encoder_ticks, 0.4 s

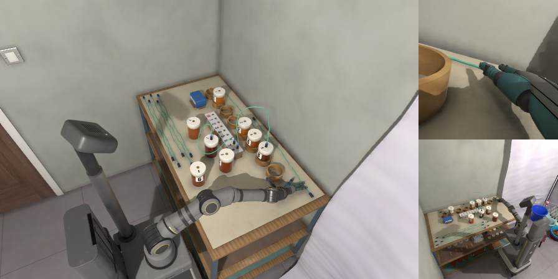R joints -7 63 -26 49 72 24 -21, 770 5 -13, 34 40 -85, 91 -35 20, 41, tips 58 74 73, 29 123 78, 5 132 81. Torso joints 366. Base. Camera 59 -500 1187, 30 61 -73, 90 -43 0
1970,2768,1752,2611,2862,2324,1811,41,58,74,73,29,123,78,5,132,81,366,0,0,2048

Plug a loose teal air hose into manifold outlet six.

1958,2775,1692,2549,2796,2377,1882,40,59,73,73,29,123,78,1,130,84,366,0,0,2048
